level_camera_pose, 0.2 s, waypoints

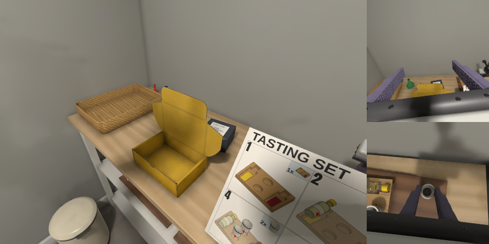R 566 448 341, 31 91 29, 70 0 -72, 37. L -133 -92 296, 58 27 77, 80 -3 -60, 128. Base. Camera 500, 0 56 83, 100 0 0
R642612335531591529570500428037 L467477324558527577580497440128 B500500500

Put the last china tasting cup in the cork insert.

R640601336529591530573500431034
